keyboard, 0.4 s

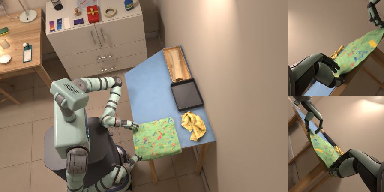R -172 1606 526, 37 86 35, 63 -51 59, 0, tips 13 32 105, 18 41 105, 3 41 106. L -200 1599 730, 52 85 -1, -85 52 2, 22, tips 13 -20 104, 18 -55 105, 3 -55 105. Base. Camera 1616, -7 85 52, 100 9 0

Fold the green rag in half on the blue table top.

L> a4 f2 w1 x13 thumb 0 -4 0 index 0 6 0 middle 0 6 0
